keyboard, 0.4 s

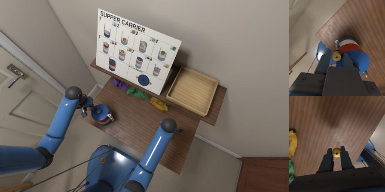R 127 890 135, 0 100 0, 4 0 -100, 23. L -337 858 286, 0 100 0, 98 0 17, 36. Base. Camera 1037, 2 92 40, 100 -2 0

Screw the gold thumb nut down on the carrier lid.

R> x6 L> r1 q1 x4
